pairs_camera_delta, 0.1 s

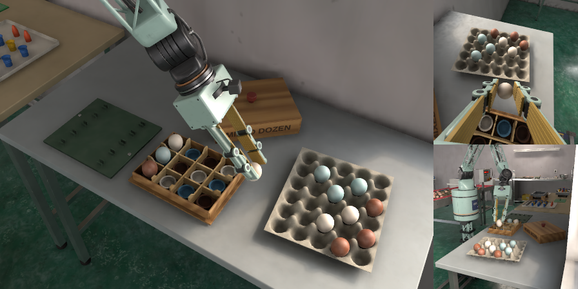R 85 45 992, 52 73 44, -41 67 -62, 39. Base. Camera 876, 1 -69 -72

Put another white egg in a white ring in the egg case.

position x=-60 y=-6 z=+7 rotation rx=-0.3 ry=-0.9 rz=+0.9 grip=-5 | base forward=+0 left=+0 turn_left=+0.0
